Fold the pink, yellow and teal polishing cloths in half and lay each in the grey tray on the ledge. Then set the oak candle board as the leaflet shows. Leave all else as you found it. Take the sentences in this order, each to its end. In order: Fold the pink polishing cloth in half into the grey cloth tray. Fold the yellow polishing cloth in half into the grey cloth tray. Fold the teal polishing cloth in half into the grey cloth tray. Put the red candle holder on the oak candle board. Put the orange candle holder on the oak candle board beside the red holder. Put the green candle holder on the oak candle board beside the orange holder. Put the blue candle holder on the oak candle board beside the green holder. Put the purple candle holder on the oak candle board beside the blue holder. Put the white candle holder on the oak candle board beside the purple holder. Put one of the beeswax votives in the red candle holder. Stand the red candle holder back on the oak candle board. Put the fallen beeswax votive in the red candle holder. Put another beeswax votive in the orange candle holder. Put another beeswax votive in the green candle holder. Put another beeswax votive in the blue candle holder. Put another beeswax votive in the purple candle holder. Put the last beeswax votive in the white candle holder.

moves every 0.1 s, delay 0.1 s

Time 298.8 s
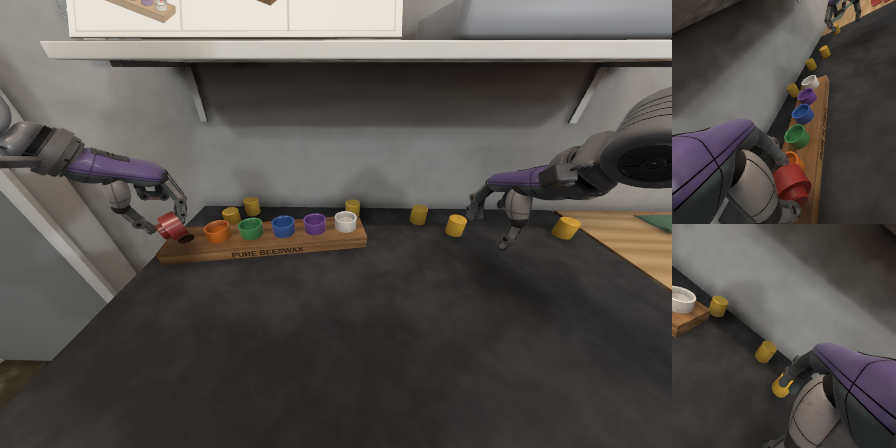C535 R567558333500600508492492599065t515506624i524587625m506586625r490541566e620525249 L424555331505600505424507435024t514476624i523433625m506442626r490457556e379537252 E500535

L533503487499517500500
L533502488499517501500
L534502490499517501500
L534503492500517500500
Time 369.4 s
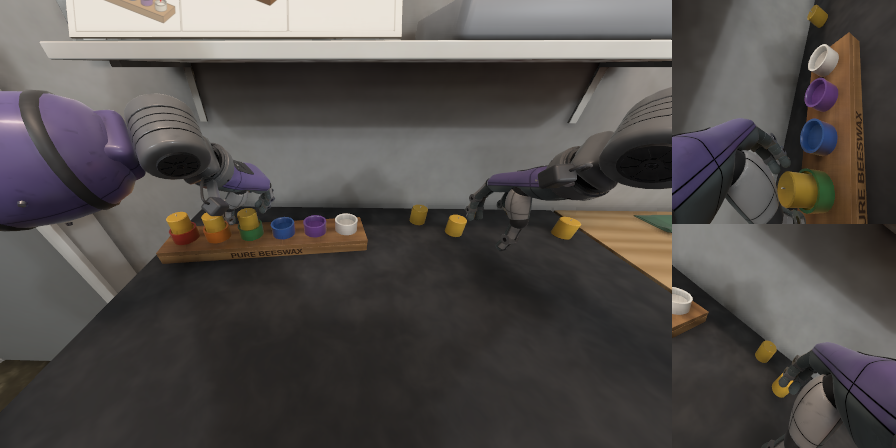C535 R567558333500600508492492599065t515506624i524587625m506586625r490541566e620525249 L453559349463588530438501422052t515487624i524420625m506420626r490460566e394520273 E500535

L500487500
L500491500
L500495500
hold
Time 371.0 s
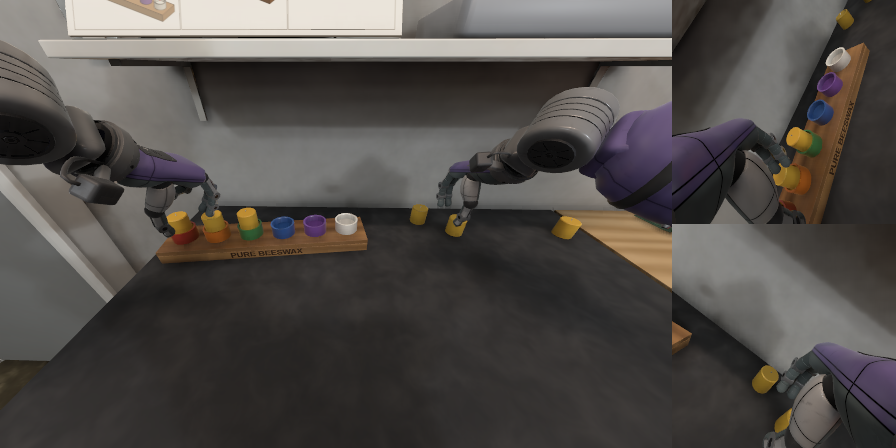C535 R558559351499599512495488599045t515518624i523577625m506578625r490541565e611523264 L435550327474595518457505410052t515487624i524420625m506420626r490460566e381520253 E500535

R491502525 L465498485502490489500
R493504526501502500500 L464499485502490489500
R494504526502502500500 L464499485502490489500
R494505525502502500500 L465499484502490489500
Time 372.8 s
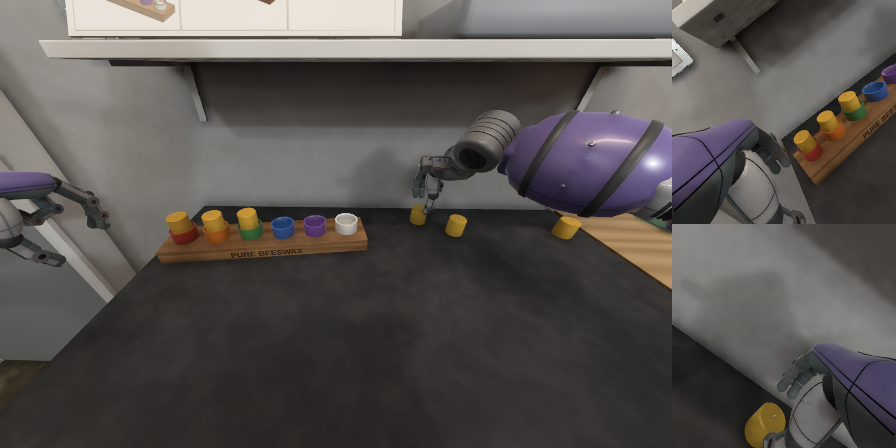C535 R552567372500599515500485599049t515515624i524579625m506579625r490540566e597526280 L405549313502598520491521403052t515487624i524420625m506420626r490460566e373532215 E500535

R500513500
R500511500
R500507500
hold
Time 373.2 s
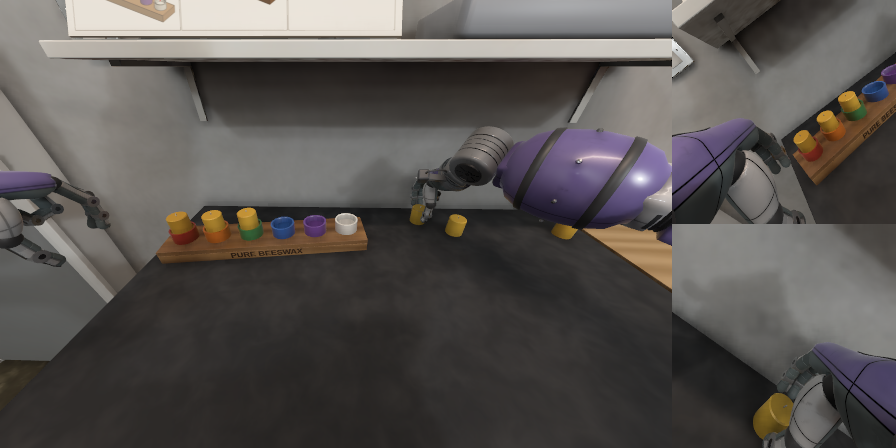C535 R552573372500599515500485599049t515515624i524579625m506579625r490540566e597528280 L405549313502598520491520403052t515487624i524420625m506420626r490460566e373532215 E500535

hold
hold
Rt500505500i500495500m500495500
hold
Ri500495500m500495500
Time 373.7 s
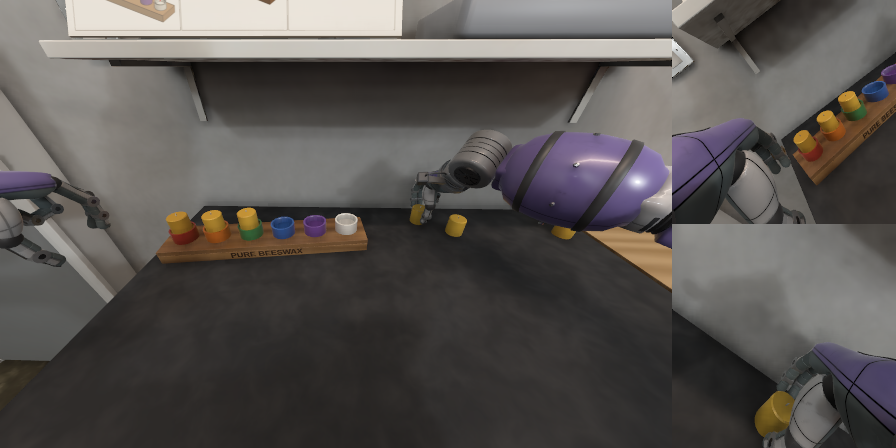C535 R552573372500599515500485599042t515518624i524575625m506575625r490540566e597529280 L405549313502598520491521403052t515487624i524420625m506420626r490460566e373532215 E500535

Rt500504500i500495500m500495500
Rt500504500i500495500m500495500
Ri500495500m500495500
Rt500499500i500501500m500495500
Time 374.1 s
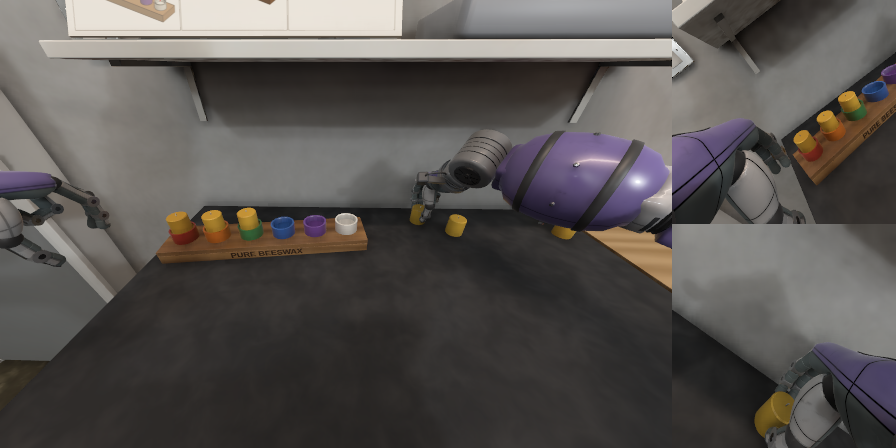C535 R552573372500599515500485599035t515521624i524571625m506570625r490540566e597529280 L405549313502598520491521403052t515487624i524420625m506420626r490460566e373532215 E500535

Rt500503500i500499500m500499500
Rt501509498i499496499m500498499r500500498
Rt501512498i499495499m500497498r500500497
Rt500508498
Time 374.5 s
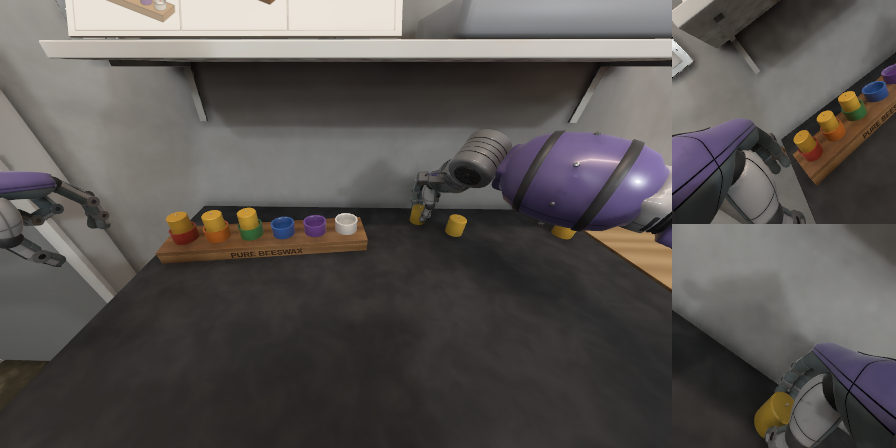C535 R552573372500599515500485599033t515522624i524570625m506570625r490541565e597529280 L405549313502598520491521403052t515487624i524420625m506420626r490460566e373532215 E500535

Rt500509498r500500497
Rr500500497
Ri500495499m500496499
Rr500500497
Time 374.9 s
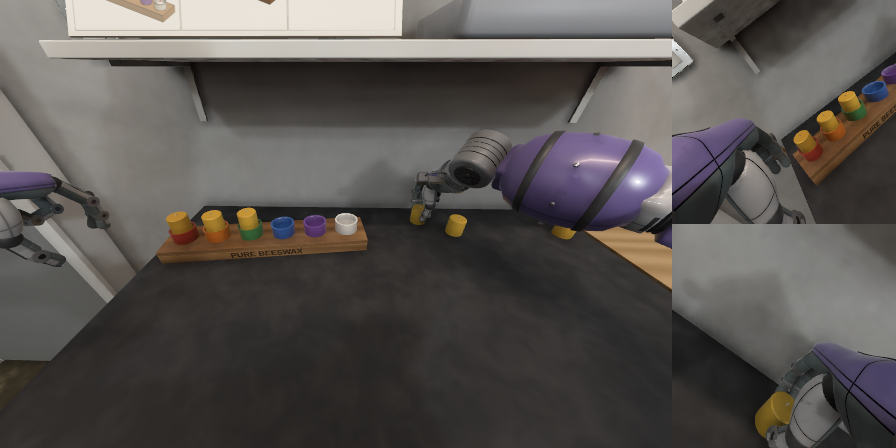C535 R552573372500599515500485599032t515522624i524570625m506569625r490541561e597529280 L405549313502598520491521403052t515487624i524420625m506420626r490460566e373532215 E500535

R500495500t501510498
R500487500r500501497
R498476499t501511498i499494499m499494499r500501497
R494468497t501512498
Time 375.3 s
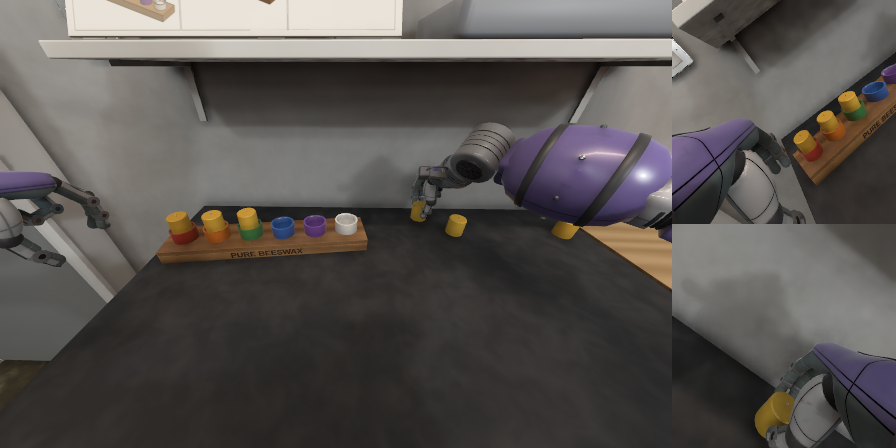C535 R552570372500599515500485599032t515523624i524570625m507569625r490541558e597528280 L405549313502598520491520403052t515487624i524420625m506420626r490460566e372532215 E500535

R484470492r500501498
R472480485500498500500i499494499
R464489480500497500500t501513498i499493499m500494498r500501499e493489504
R463493479500497500500 Le499500500
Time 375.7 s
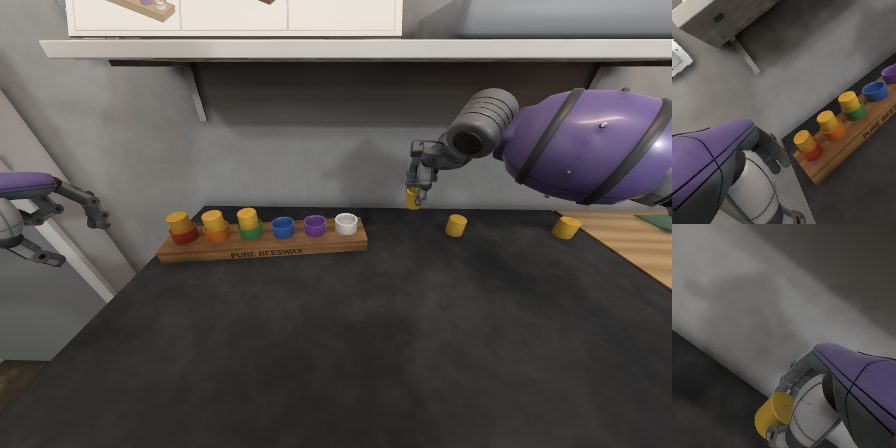C535 R544559368500599515498485599032t515523624i524570625m506569625r490542556e596523280 L405549313502598520491520403052t515487624i524420625m506420626r490460566e373532215 E500535

R461494481t501514497i499493498
R459496484499498500500
R458495487500497500500
R458498489
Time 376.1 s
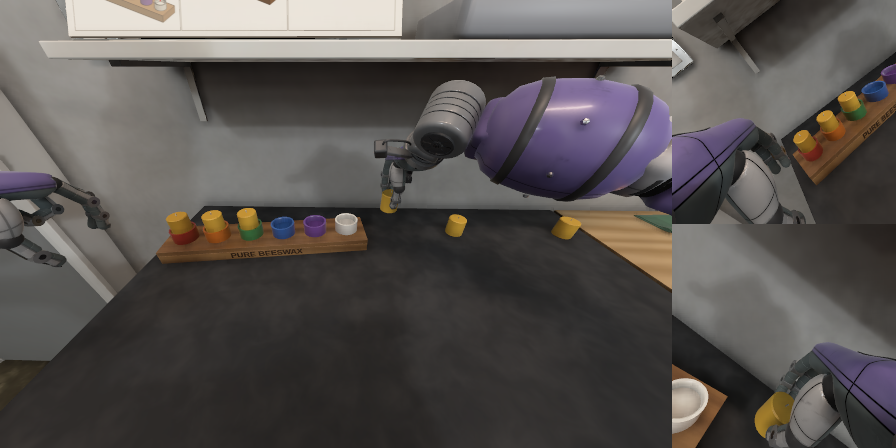C535 R524557359499599515494485599032t515523624i524570625m506569625r490543556e589519285 L405549313502598520491520403052t515487624i524420625m506420626r490460566e373532215 E500535

R458499491500498500500
R457498492500498500500
R457498492500498500500e470493513
R457498492500498500500e470491511
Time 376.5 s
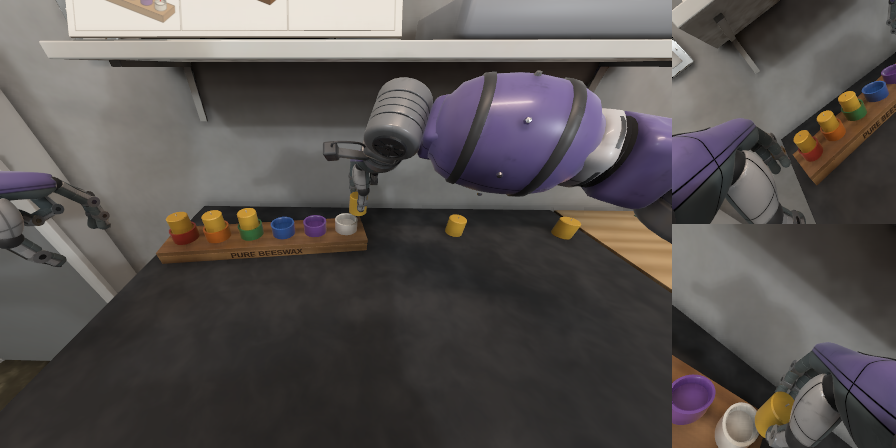C535 R509556356499599516492484598032t515523624i524570625m506569625r490543556e581518289 L405549313502598520491520403052t515487624i524420625m506420626r490460566e373532215 E500535

R457499491500498500500e469493510
R458499492500498500500e467498510
R458498493500498501500e466499509
R457500494499498501500e465498507
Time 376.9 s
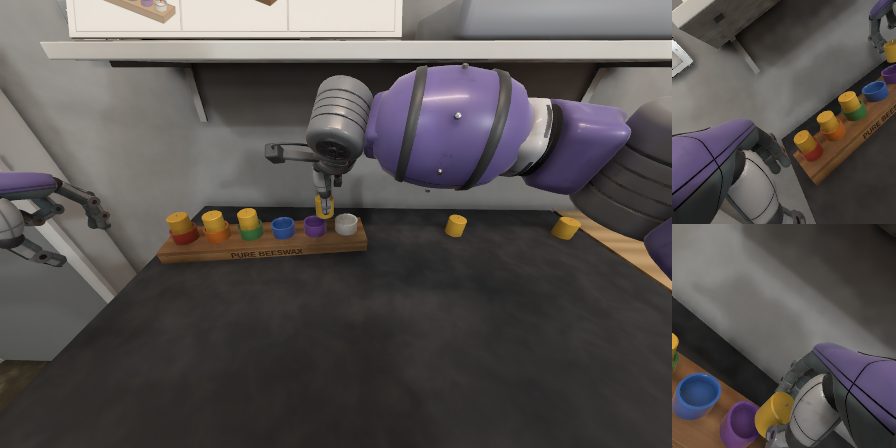C535 R488555352498599515489485598032t515523624i524570625m506569625r490543556e563516295 L405549313502598520491520403052t515487624i524420625m506420626r490460566e372532215 E500535

R459501496499498501500e466498505
R461501497499499501500e465500504
R471503498499499501500
R481506499
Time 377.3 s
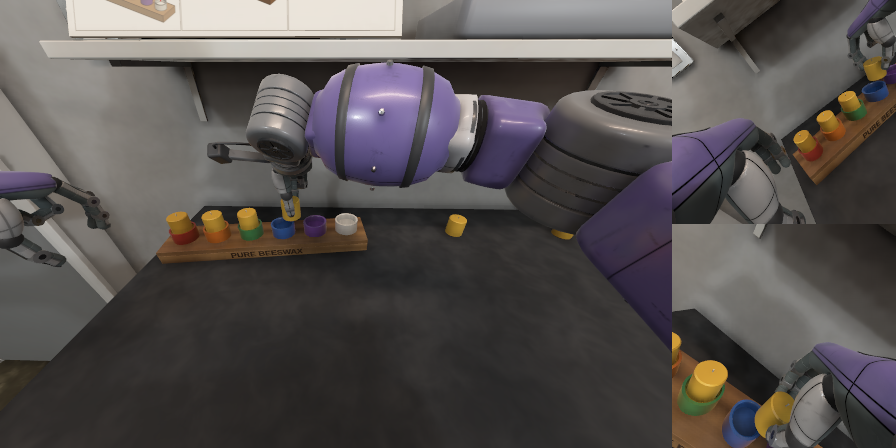C535 R472556350497599513487486598032t515523624i524570625m506569625r490543556e550515296 L405549313502598520491520403052t515487624i524420625m506420626r490460566e373532215 E500535

R491506500
hold
hold
hold
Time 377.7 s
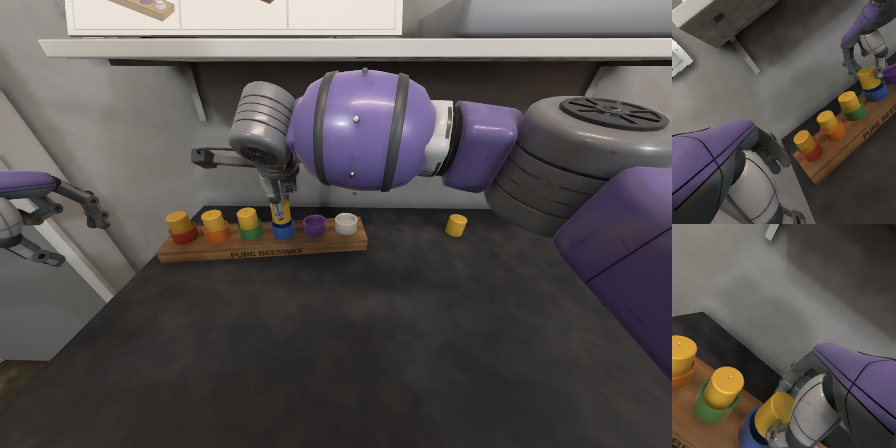C535 R470558350497599513487486598032t515523624i524570625m506569625r490543556e547516297 L405549313502598520491521403052t515487624i524420625m506420626r490460566e373532215 E500535

R500500499
R500501498
R500502499
R501503500
R500504500
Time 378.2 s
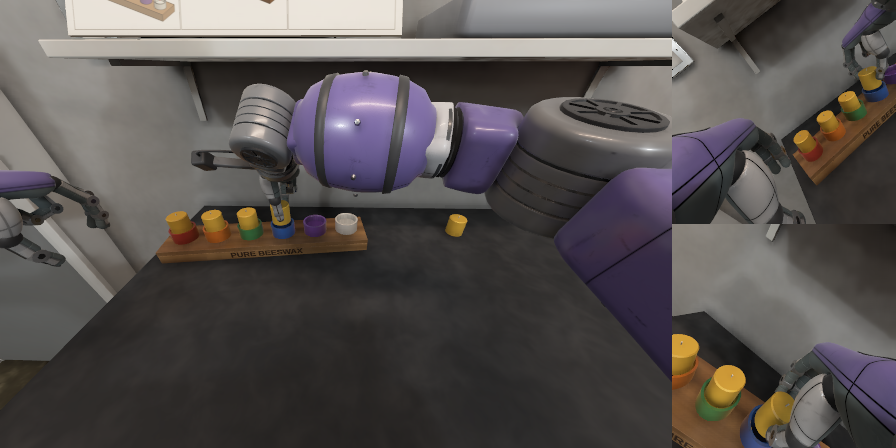C535 R470558350497599513487486598032t515523624i524570625m506569625r490543556e548516297 L405549313502598520491521403052t515487624i524420625m506420626r490460566e373532215 E500535

R500504500t500514497
R500504500
R500504500
R500504500
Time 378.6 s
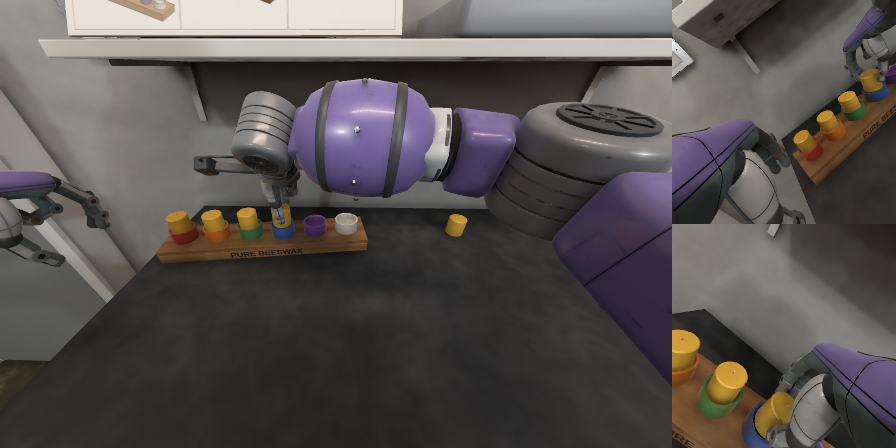C535 R470560350497599513487486598031t514523624i524570625m506569625r490543556e548517297 L405549313502598520491520403052t515487624i524420625m506420626r490460566e373532215 E500535

R500504500
R500503500
R500503500
R500503500
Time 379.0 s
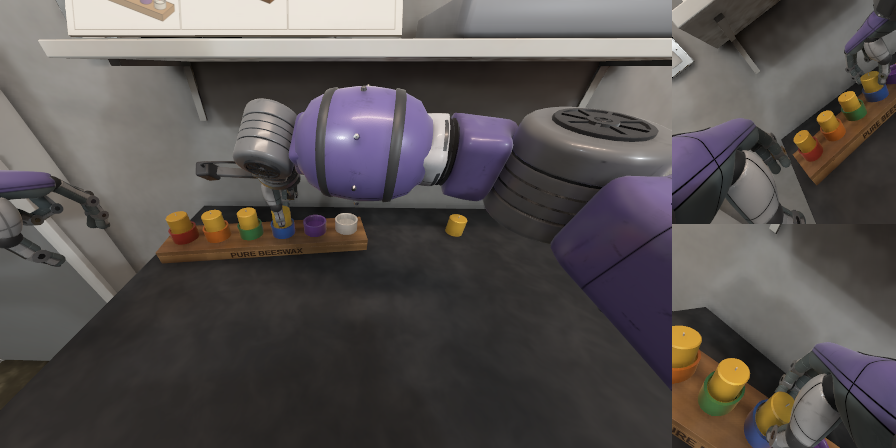C535 R470562350496599513487486598031t514523624i524570625m506569625r490543556e548518297 L405549313502598520491520403052t515487624i524420625m506420626r490460566e373532215 E500535

R500503500
R500502500
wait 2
Rt500507499i500496500m500497499
Rt500499500i500499500m500499500
Ri500501500m500501500
Rt500498500i500502500m500502500
Rt500498500i500503500m500503500
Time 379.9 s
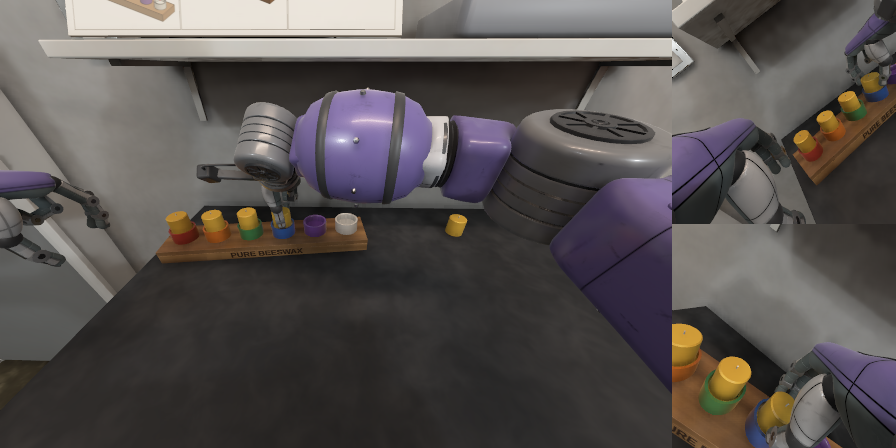C535 R470562350496599513487486598034t514521625i524571625m506570625r490543556e548519297 L405549313502598520491521403052t515487624i524420625m506420626r490460566e373532215 E500535

Rt500497500i500503500m500503500
Rt500493500i500508500m500509500r500499504
Rr500498506
Rr500498508
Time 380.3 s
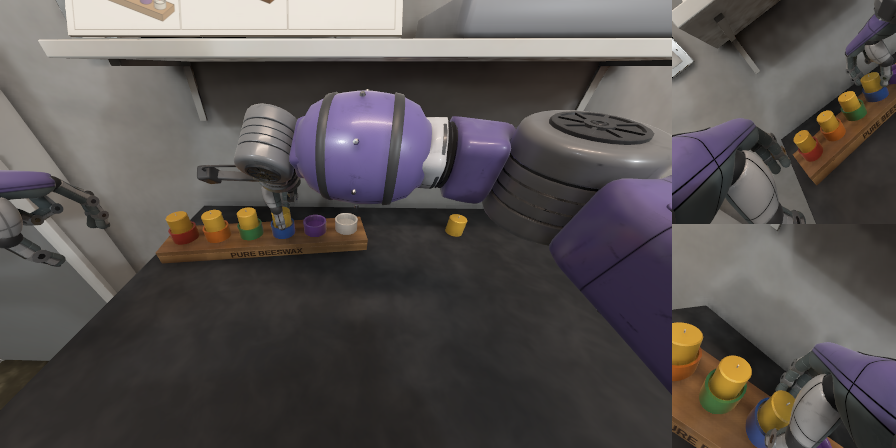C535 R470563350497599513487486598042t514518625i524575625m506574625r490542556e548519297 L405549313502598520491520403052t515487624i524420625m506420626r490460566e373532215 E500535

Rt501498500
Rr500500504
hold
Rr500500502
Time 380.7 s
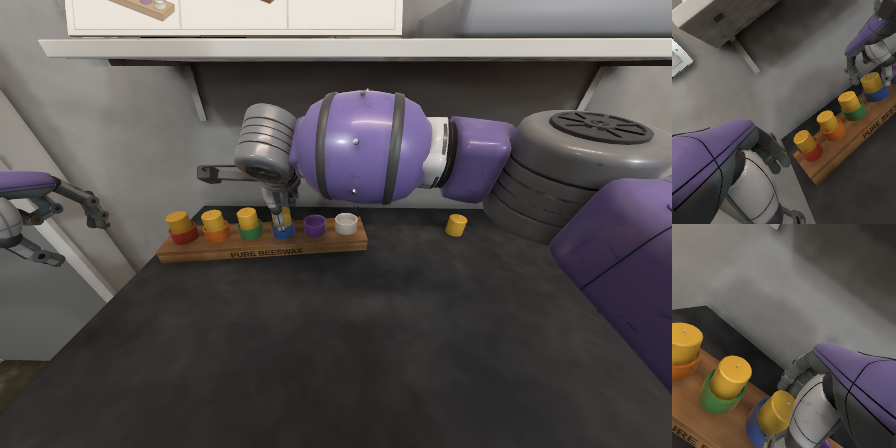C535 R470563350497599513487486598052t515513625i524580625m506580625r490541565e548519297 L405549313502598520491521403052t515487624i524420625m506420626r490460566e373532215 E500535

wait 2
R500498500
R500494500
R500490500
R500488500
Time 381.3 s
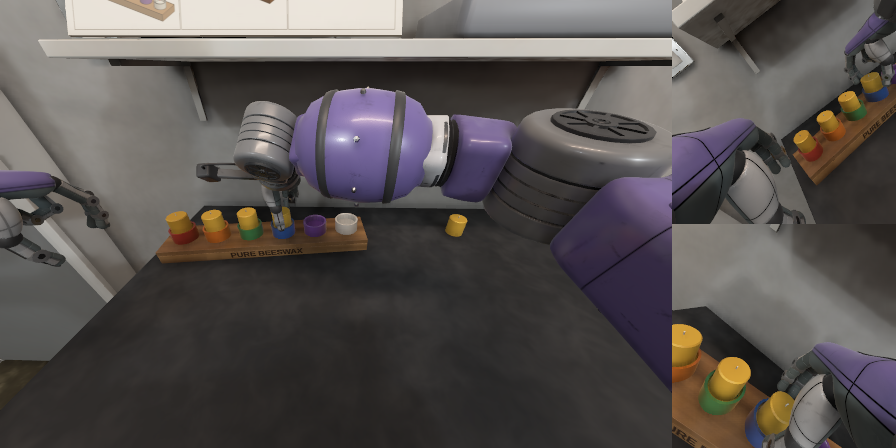C535 R470561350497599513487486598052t515513625i524580625m506580625r490540566e548518297 L405549313502598520491520403052t515487624i524420625m506420626r490460566e373532215 E500535

R500486500
R500485500
R500487500
R500490500
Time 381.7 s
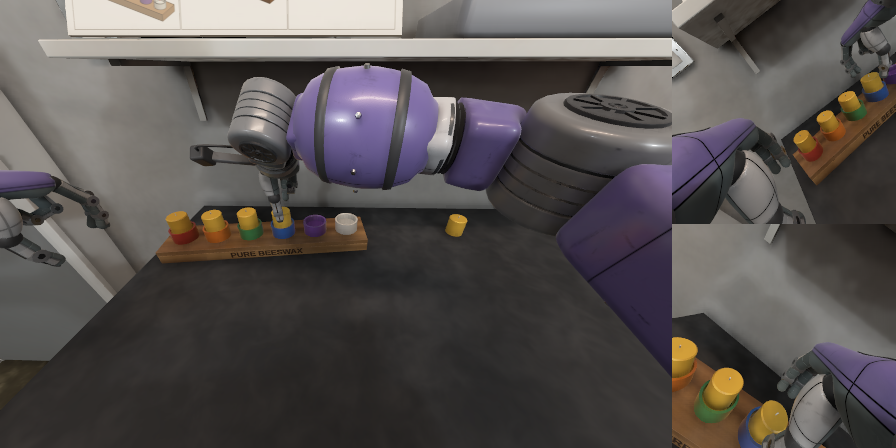C535 R470556350496599513487486598052t515513625i524580625m506580625r490540566e548515296 L405549313502598520491520403052t515487624i524420625m506420626r490460566e373532215 E500535

hold
hold
hold
R500500500
R501500500t500501500i500499500m500499500
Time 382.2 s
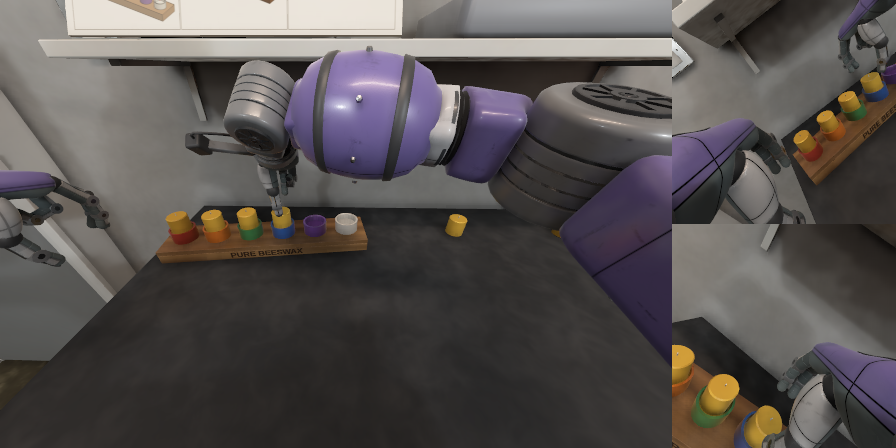C535 R470553350497599513487486598052t515513625i524580625m506580625r490540566e547514296 L405549313502598520491520403052t515487624i524420625m506420626r490460566e373532215 E500535

R509500500t500506500i500497500m500497500r500500499
R520501501500501500500t500501500i500499500m501500500r500499500
R532501502501501499500m501500500
R541501503501501499500
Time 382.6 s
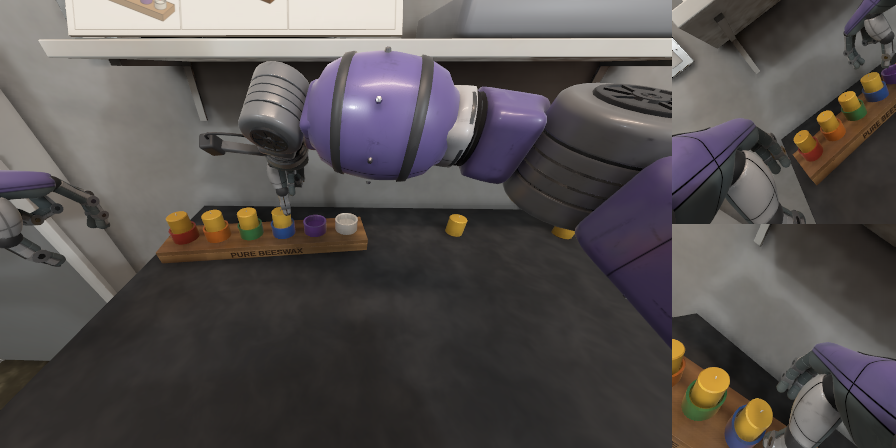C535 R476553350497599514487486598047t515516625i524578625m506579625r490540566e551514296 L405549313502598520491521403052t515487624i524420625m506420626r490460566e373532215 E500535

R545501503501501499500t500499500
R545503503500502499500r500501500
R545503504
R545503504500502500500
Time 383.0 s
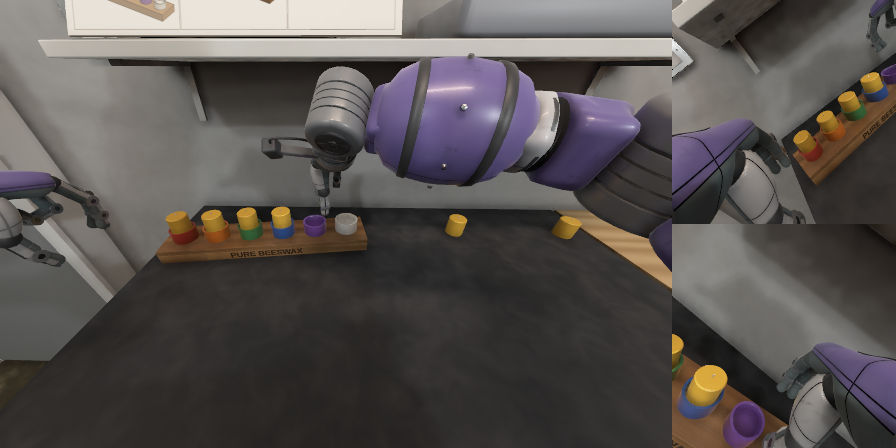C535 R494554352498599515489485598049t515515625i524579625m507579625r490540566e567515294 L405549313502598520491521403052t515487624i524420625m506420626r490460566e372532215 E500535

R545504504500502500500
R544504505499502500500
R545504505499503499500
R545503504
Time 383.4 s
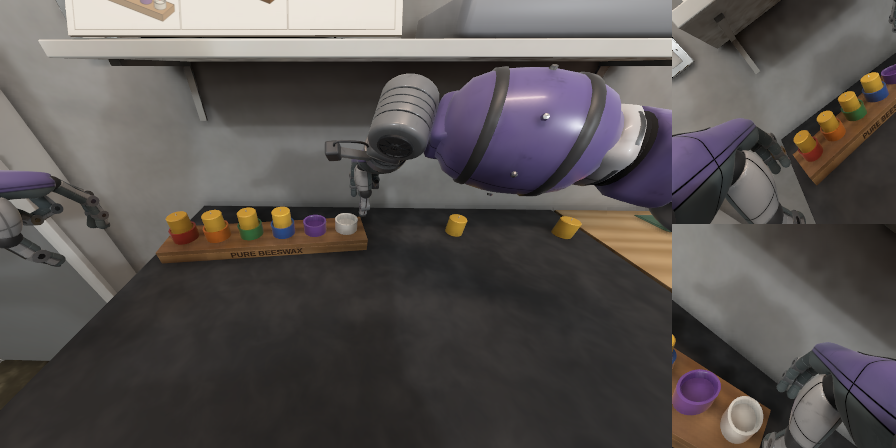C535 R514556354499599515492485599049t515515625i524579625m507579625r490540566e582517288 L405549313502598520491521403052t515487624i524420625m506420626r490460566e373532215 E500535

R545504504499502500500
R545504505499503500500
R544504505
R545503505500502500500
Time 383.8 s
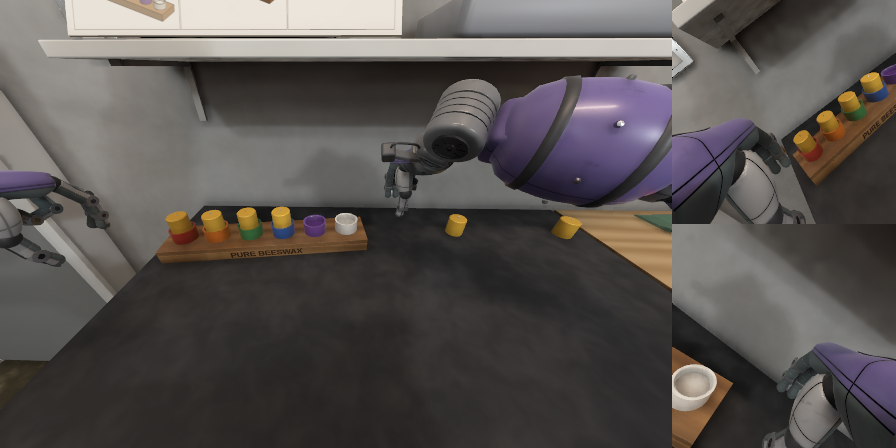C535 R533557356500599514496486599049t515515625i524579625m507579625r490541566e594520281 L405549313502598520491521403052t515487624i524420625m506420626r490460566e372532215 E500535

R545504505499502500500e521503481
R545505505499502500500e519501481
R545505506499502500500
R545506506499502500500
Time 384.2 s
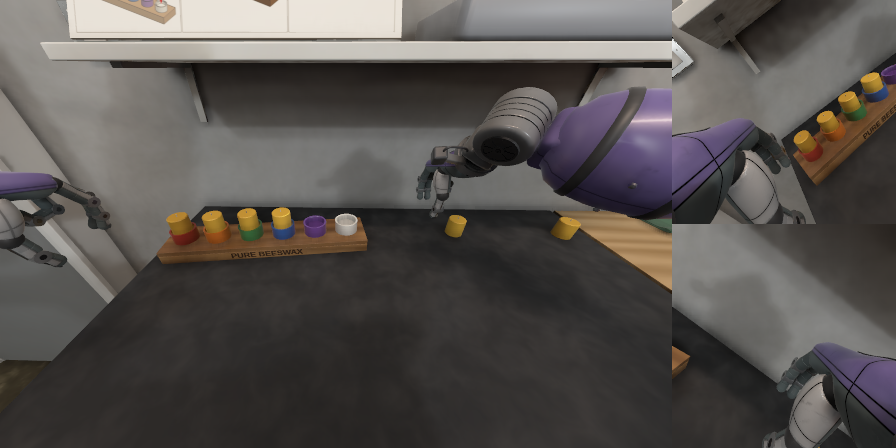C535 R554560358500599513498487599049t515515625i524579625m507579625r490541566e605523271 L405549313502598520491521403052t515487624i524420625m506420626r490460566e373532215 E500535

R541507505
R535508504500501500500
R525509503
R515510502500501500500
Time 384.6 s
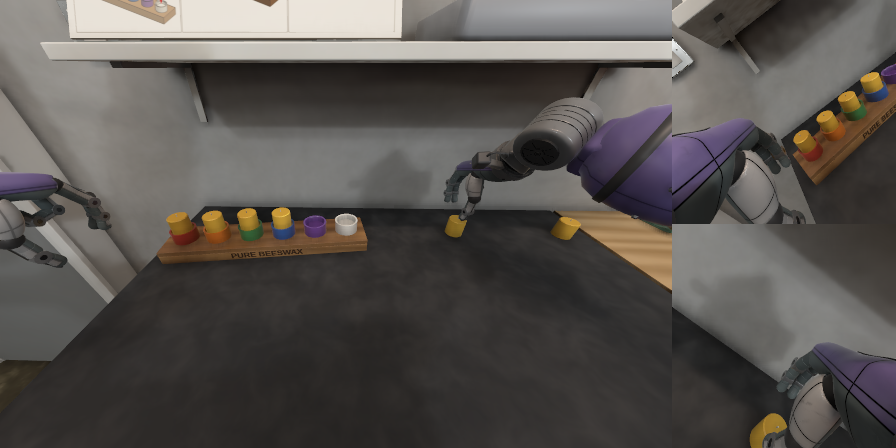C535 R568563360500599512500488599049t515515625i524579625m507579625r490541566e609525267 L405549313502598520491521403052t515487624i524420625m506420626r490460566e372532215 E500535

R507507501
hold
R499500500
hold
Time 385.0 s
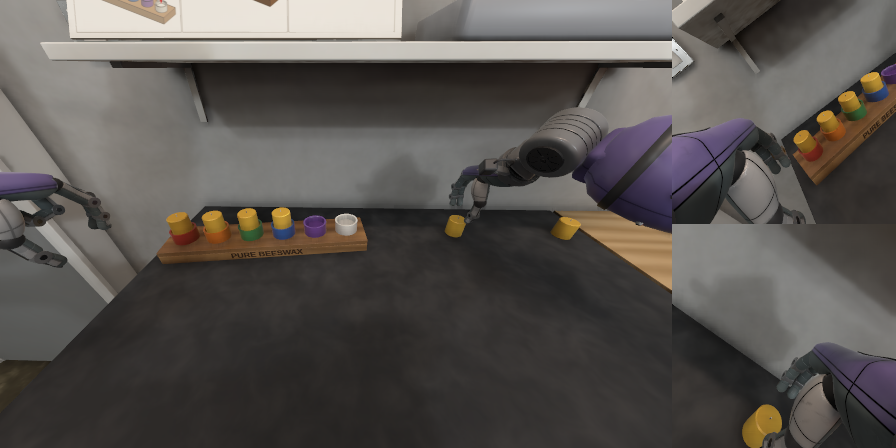C535 R571565360500599512501488599049t515515625i524579625m507579625r490541566e610526266 L405549313502598520491521403052t515487624i524420625m506420626r490460566e373532215 E500535

hold
R500503500
R499506500
R500510500
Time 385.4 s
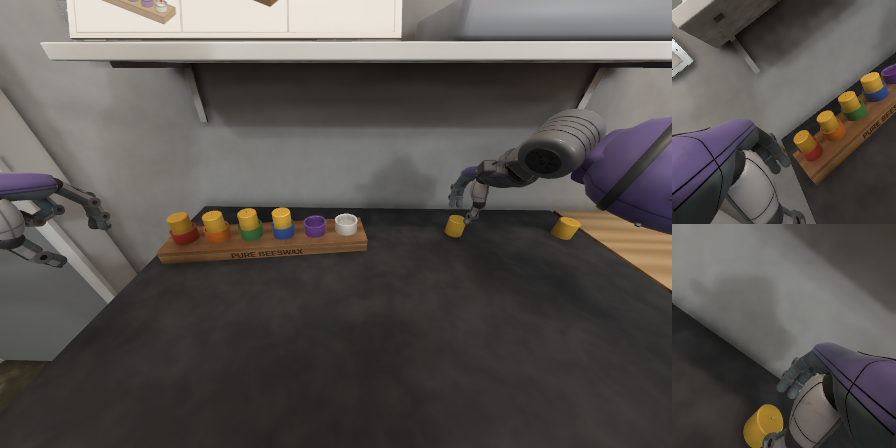C535 R571566360500599512501488599049t515515625i524579625m507579625r490541566e610526266 L405549313502598520491521403052t515487624i524420625m506420626r490460566e373532215 E500535

R500513500
R500515500
R500514500
R500511500
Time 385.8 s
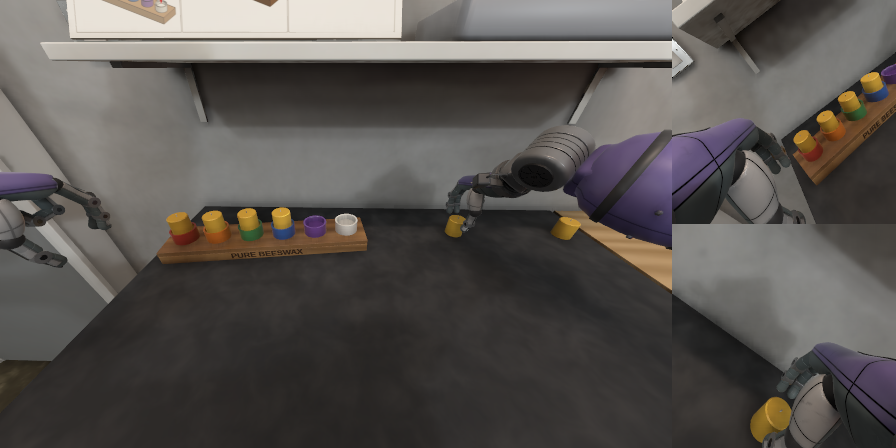C535 R571571360500599512500488599049t515515625i524579625m507579625r490541566e610528266 L405549313502598520491520403052t515487624i524420625m506420626r490460566e372532215 E500535

R500506500
R500502500
R500501500
hold
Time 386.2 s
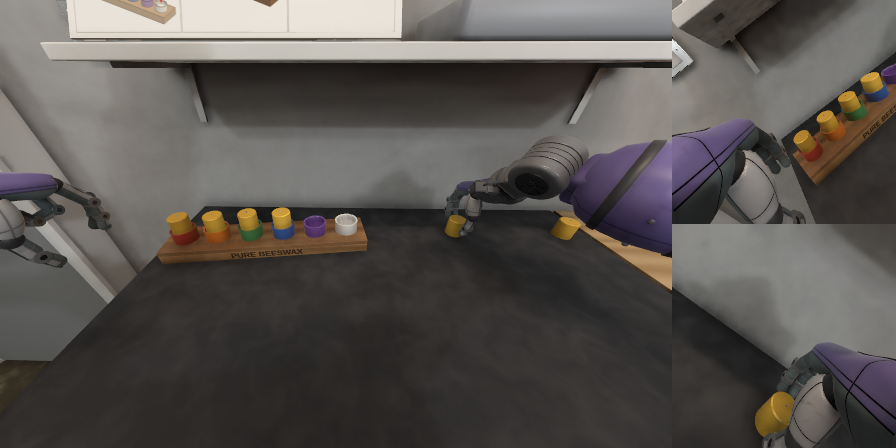C535 R571574360500599512501488599049t515515625i524579625m507579625r490541566e610529266 L405549313502598520491521403052t515487624i524420625m506420626r490460566e373532215 E500535

hold
Rt500503500i500497500m500497500
Rt500505500i500495500m500495500
Ri500495500m500495500
Rt500505500i500495500m500495500
Rt500504500i500495500m500495500
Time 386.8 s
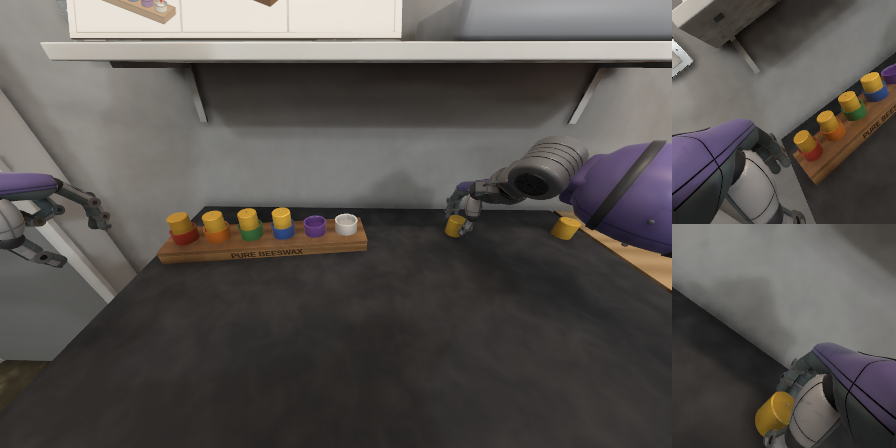C535 R571574360500599512501488599041t515519625i524575625m507575625r490541566e610529266 L405549313502598520491521403052t515487624i524420625m506420626r490460566e373532215 E500535

Rt500504500i500495500m500495500
Rt500505500i500495500m500495500
Rt500500499i500499500m500494500
Rt500505499i499498499m500498499
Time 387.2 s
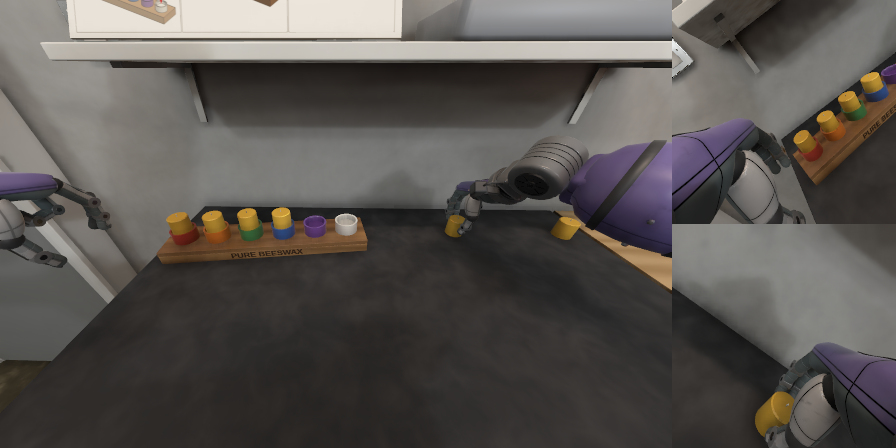C535 R571574360500599512501488599034t515521625i524570626m507570626r490541566e610529266 L405549313502598520491520403052t515487624i524420625m506420626r490460566e373532215 E500535

Rt501511498i499495499m499497498r500500498
Rt501517496i499493498m499495497r500500497
hold
Rt501515497i499492498m500493498r500500497
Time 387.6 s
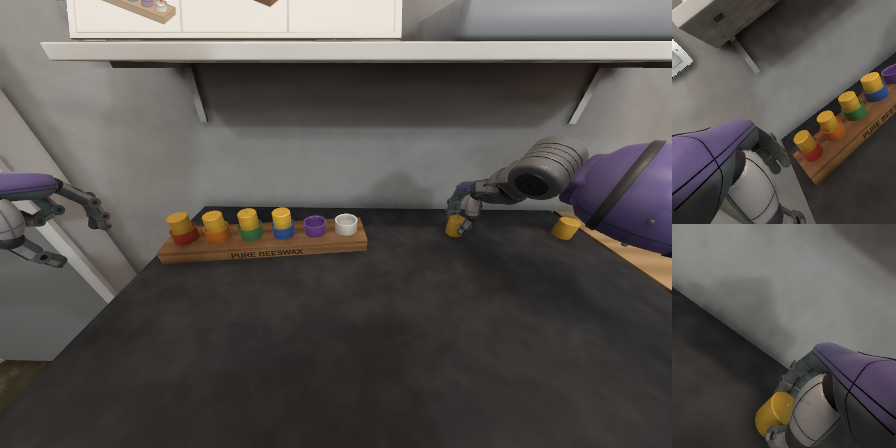C535 R571574360500599512501488599032t515523624i524570625m506569625r490541564e610529266 L405549313502598520491520403052t515487624i524420625m506420626r490460566e372532215 E500535

Rr500500497
hold
Rr500500497
hold
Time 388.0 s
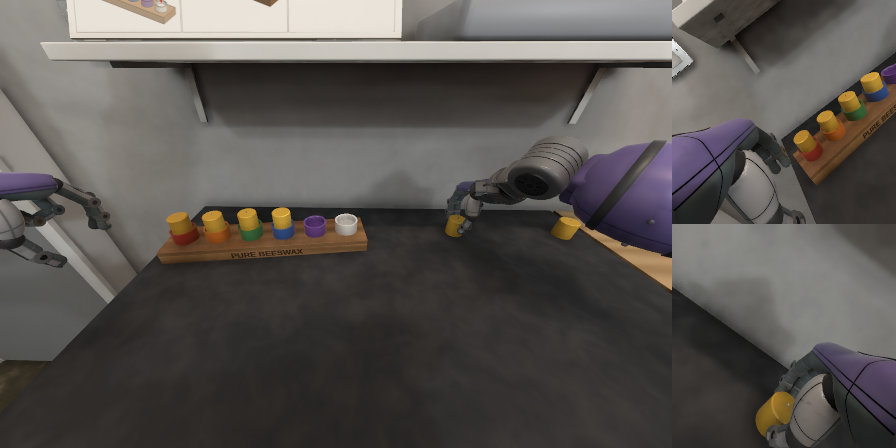C535 R571574360500599512501488599031t515523624i524569625m506569625r490541560e610529266 L405549313502598520491520403052t515487624i524420625m506420626r490460566e373532215 E500535

R500498500
R500490500r500501497
R498480500
R492471499
R484467498500499500500r500501499e495483505
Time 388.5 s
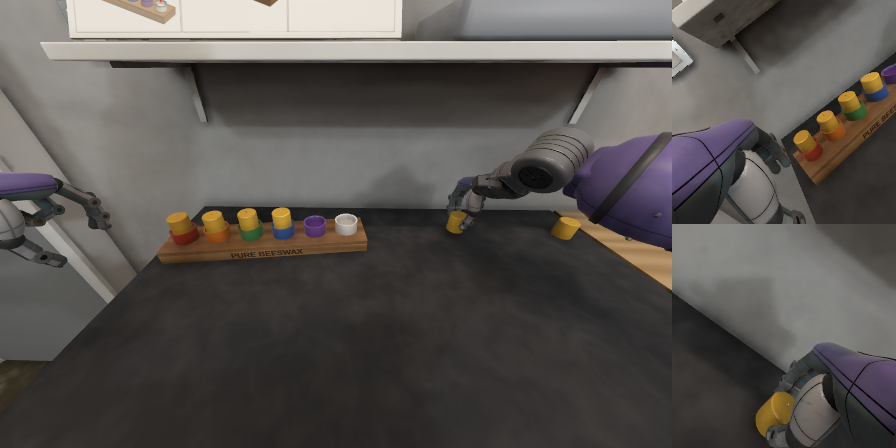C535 R570570360500599512501488599031t515523624i524569625m506569625r490541557e610528266 L405549313502598520491520403052t515487624i524420625m506420626r490460566e372532215 E500535

R471475496e491486510
R460485494500498499500e487491515
R454493493e485494517
R453493494500498500500e483494518
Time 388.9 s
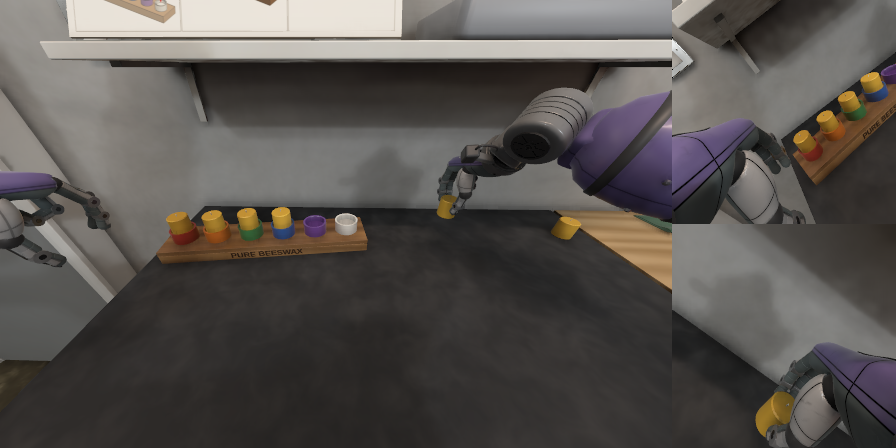C535 R559559359500599512499488599031t515523624i524569625m506569625r490542556e607523270 L405549313502598520491520403052t515487624i524420625m506420626r490460566e373532215 E500535

R454494494e481492518
R453496495499498500500
R452497495500497500500
R454499496500497500500
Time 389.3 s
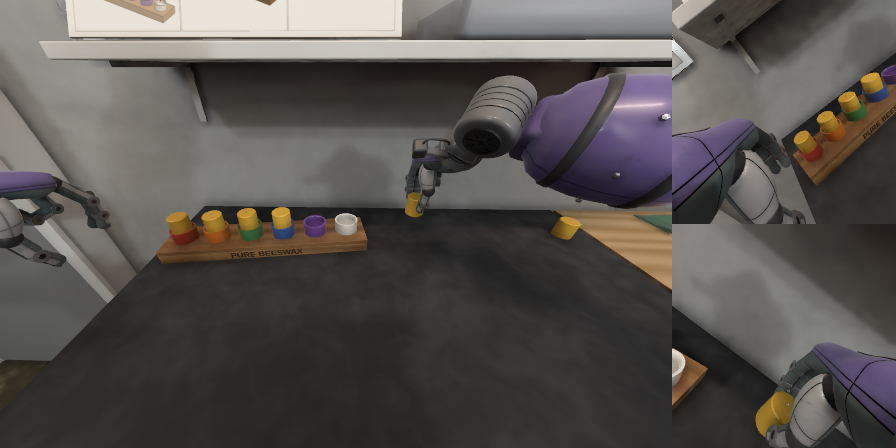C535 R539557356500599512496488599031t515523624i524569625m506569625r490542556e598520278 L405549313502598521491521403052t515487624i524420625m506420626r490460566e372532215 E500535

R454498496500497501500
R453498496
R454498496500498500500
R453498496500497500500
